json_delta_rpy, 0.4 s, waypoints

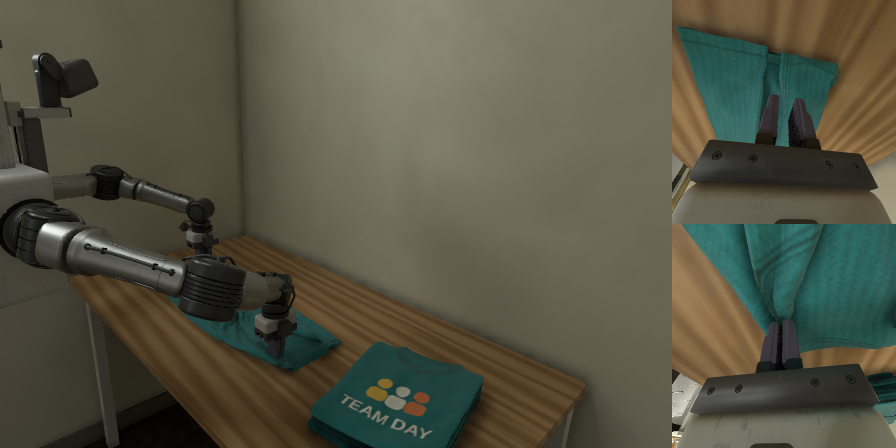R 437 -457 35, 0 0 -100, 99 -13 0, 3. L 591 64 101, 0 0 -100, 99 -13 0, 16. Base. Camera -271 -1211 690, 75 60 -29, 63 -77 3

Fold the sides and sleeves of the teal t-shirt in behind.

{"right": {"position": {"x": -7.5, "y": -3.5, "z": 4.0}, "rotation": {"roll": 0.0, "pitch": 0.0, "yaw": -1.5}}, "left": {"position": {"x": -0.3, "y": -0.1, "z": 0.2}}, "base": {"forward": 0.7, "left": -0.1, "turn_left": 0.0}}
